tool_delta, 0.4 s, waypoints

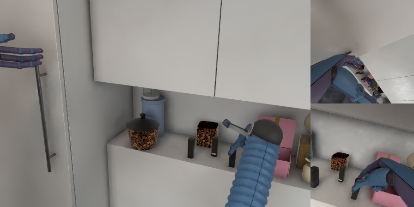R 271 470 917, -32 81 49, 56 -26 79, 7, tips 16 24 145, 17 55 142, 6 37 76, -9 33 63. L -328 105 764, 99 -9 -4, -7 -43 -90, 116, tips 15 27 139, 23 -111 142, 6 -111 142, -11 -111 137. Camera 537, 0 32 95, 100 -1 0

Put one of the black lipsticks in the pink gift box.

R504498494496498502493t500518499i501481492m501500496r500502496 L500500500500500500500
